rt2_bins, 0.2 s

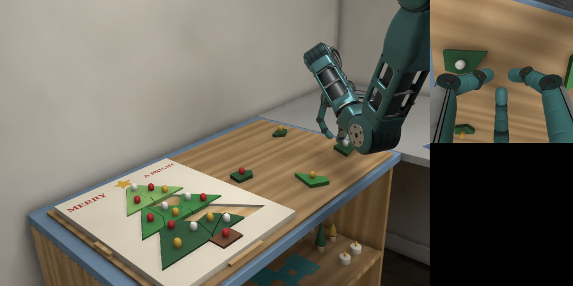R 394 -203 87, -2 -1 -100, 20 98 -2, 24, tips 0 -21 152, 17 10 152, -17 10 152. Base. Camera -279 785 566, 72 -58 -39, -64 -76 -6

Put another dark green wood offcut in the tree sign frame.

0 136 95 123 132 125 100 213 128 128 128 128 128 128 128 128 128 128 128 128
